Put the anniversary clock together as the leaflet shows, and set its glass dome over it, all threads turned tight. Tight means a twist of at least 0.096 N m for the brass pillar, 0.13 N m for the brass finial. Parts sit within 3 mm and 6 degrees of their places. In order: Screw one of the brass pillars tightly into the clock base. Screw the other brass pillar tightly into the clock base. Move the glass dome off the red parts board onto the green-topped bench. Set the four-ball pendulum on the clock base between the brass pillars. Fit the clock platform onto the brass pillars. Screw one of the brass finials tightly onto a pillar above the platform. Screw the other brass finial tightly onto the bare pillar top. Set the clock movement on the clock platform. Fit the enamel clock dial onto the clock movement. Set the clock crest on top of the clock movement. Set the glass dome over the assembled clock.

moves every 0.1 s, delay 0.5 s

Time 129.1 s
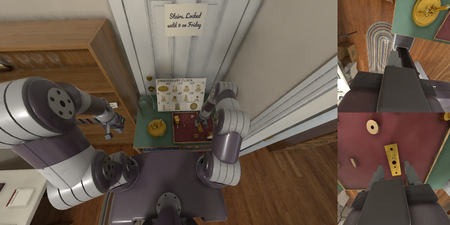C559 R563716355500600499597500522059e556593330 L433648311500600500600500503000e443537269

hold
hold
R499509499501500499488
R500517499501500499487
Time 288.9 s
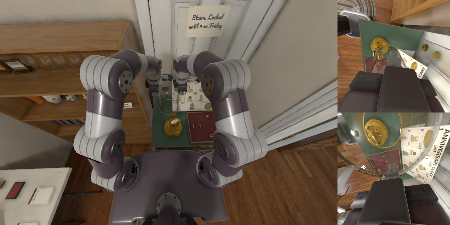C558 R521634364509599513496487599000e529547298 L478635362489599512498488599000e459545298

L508498498
hold
hold
hold
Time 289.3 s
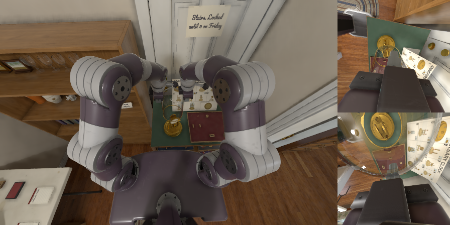C558 R525635356509599513496488599000e532544292 L483636353489599511497488599000e460542293

R491506499 L507504502
R491514500 L507512503
R491523500 L507521503
R490529500 L506527503
R490533499 L506531502
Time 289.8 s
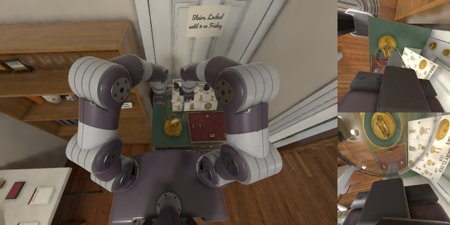C558 R526635354509599512496488599000e532543290 L484636352489599511497489599000e461542291

R490533498 L507532502
R491534497 L507533501
R491534498 L507533501
R490533499 L507531502
